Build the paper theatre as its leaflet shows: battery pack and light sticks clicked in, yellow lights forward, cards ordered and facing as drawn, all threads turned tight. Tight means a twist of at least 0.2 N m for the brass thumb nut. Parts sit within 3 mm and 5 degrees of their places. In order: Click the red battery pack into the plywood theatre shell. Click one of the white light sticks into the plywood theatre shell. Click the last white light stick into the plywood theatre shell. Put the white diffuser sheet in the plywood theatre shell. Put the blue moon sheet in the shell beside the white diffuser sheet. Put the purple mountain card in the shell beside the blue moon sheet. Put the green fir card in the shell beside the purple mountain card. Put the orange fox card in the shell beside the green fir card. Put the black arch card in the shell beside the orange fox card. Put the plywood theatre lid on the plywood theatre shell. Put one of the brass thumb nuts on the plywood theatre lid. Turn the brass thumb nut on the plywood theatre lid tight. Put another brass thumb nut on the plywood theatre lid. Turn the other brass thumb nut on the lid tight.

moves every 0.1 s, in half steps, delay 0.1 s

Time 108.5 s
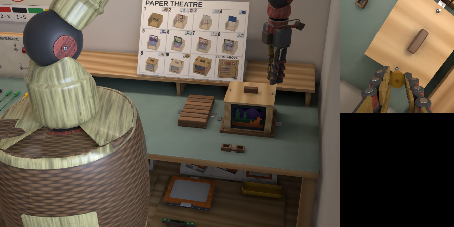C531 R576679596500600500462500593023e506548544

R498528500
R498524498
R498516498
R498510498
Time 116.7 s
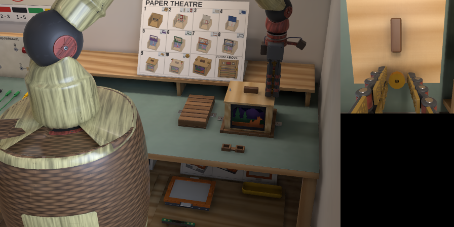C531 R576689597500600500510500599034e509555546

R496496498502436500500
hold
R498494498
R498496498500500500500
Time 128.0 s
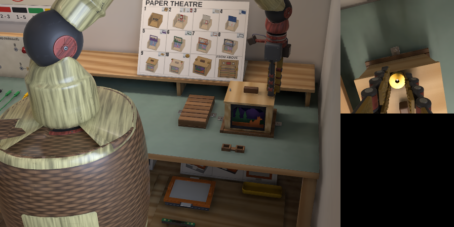C531 R576689597501600501449501414023e508555546

R498494498500618500500
R498494500500620500500
R498494500500620500500
R498494500500618500500
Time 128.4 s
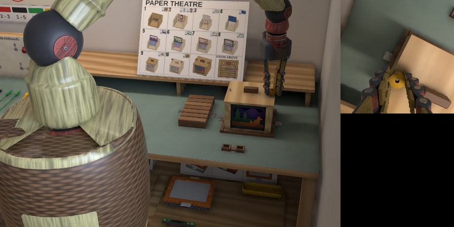C531 R576689597501600501401501487023e508555546

R498494498500618500500
R498494498500588500500
R498494498500540500500
R498494500500510500500
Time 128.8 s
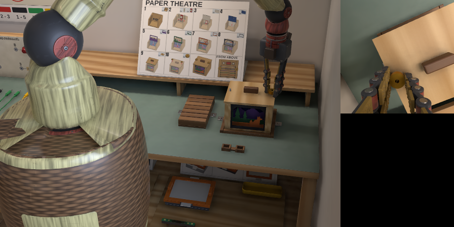C531 R576689597501600500422501562023e508555546

hold
R498494500500500500511
hold
hold
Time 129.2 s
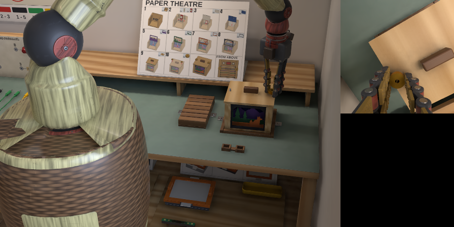C531 R576689597501600500425500566023e508555546

hold
hold
hold
hold
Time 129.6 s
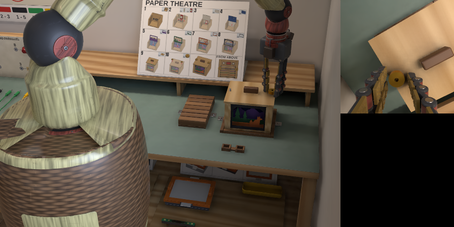C531 R576689597501600500425501566034e508555546

R498496496500468500500
R498496496500420500500
R496496498500390500500
R496496498500382500500
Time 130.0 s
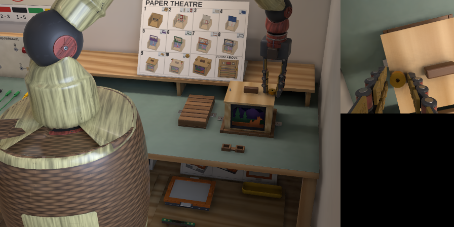C531 R576689597501600500405501532034e508555546

R498496498500382500500
R498496498500382500500
R498496498500380500500
R498496498500380502500
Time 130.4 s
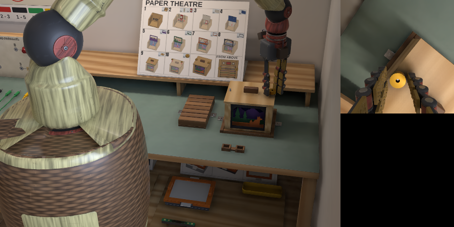C531 R576689597501600500416501446034e508555546

R498494498500382502500
R498496498502382500500
R496496498502380500500
R496496496500380500500
